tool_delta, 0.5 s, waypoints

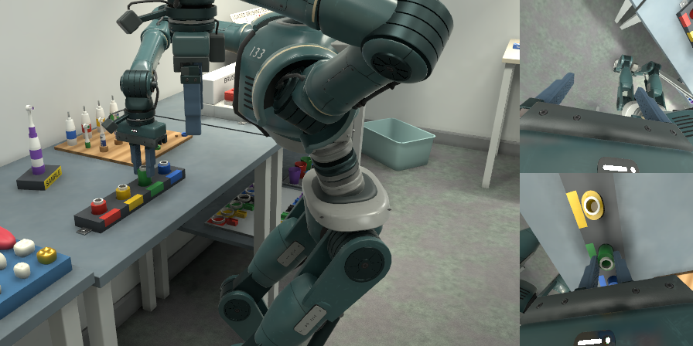R -268 520 1190, 0 100 0, -90 0 44, 27. L -92 243 767, 0 100 0, -8 0 100, 110. Base. Camera 1381, 1 40 92, 100 -1 0

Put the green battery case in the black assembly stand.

R500500518500500500495 B500500500
